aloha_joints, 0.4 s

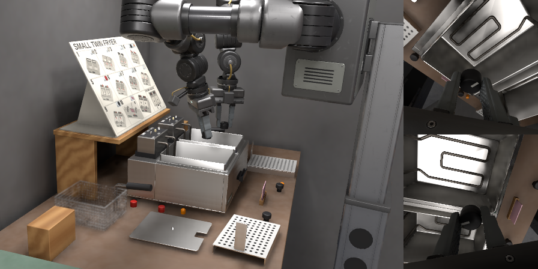R joints 96 4 -112 123 -69 -6 84, 364 -59 1009, 0 0 -100, -84 -54 0, 29. L joints 90 19 -106 119 -63 2 51, 372 75 1009, -20 -19 -96, 68 -73 0, 29. Torso joints 870. Base. Camera -103 1234 1378, 37 -88 -29, -91 -41 6
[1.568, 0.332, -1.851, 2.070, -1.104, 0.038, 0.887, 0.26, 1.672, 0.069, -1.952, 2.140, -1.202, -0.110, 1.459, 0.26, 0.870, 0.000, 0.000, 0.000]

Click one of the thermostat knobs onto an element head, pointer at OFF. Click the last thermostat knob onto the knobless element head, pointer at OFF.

[1.646, 0.362, -1.842, 1.795, -1.150, 0.242, 0.635, 0.00, 1.726, 0.130, -1.913, 1.823, -1.220, 0.069, 1.356, 0.00, 0.870, 0.000, 0.000, 0.000]
